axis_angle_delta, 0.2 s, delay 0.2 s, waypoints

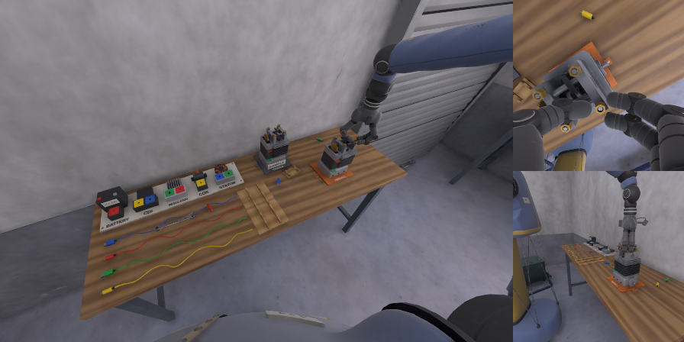R 811 -511 212, 0 0 -100, -27 -96 0, 17, tips 0 -20 159, 15 19 160, -15 19 160. Base. Head -4 47. Camera 136 -13 783, 67 -4 -74, -6 -100 0

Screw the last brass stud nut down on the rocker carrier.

position: 0.0 0.3 -0.5; rotation: 0.08 0.25 -0.96 0.2; gripper: 0.5; thumb: 0.0 0.6 0.0; index: 0.0 -0.8 0.0; middle: 0.0 -0.7 0.0
base: 0.0 0.1 0.0
head: 0.2 0.0
